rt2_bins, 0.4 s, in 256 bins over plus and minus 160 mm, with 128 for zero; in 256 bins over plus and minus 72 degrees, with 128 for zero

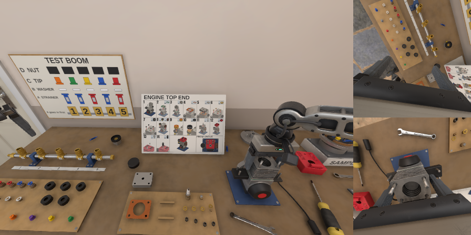R 373 -353 139, -1 0 -100, 18 98 0, 87. L 410 361 312, 27 11 -96, 66 -75 10, 110. Base. Camera 128 -14 538, 82 -13 -55, -16 -99 0

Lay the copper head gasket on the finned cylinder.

0 128 128 130 128 128 128 51 128 128 128 128 128 128 0 128 128 128
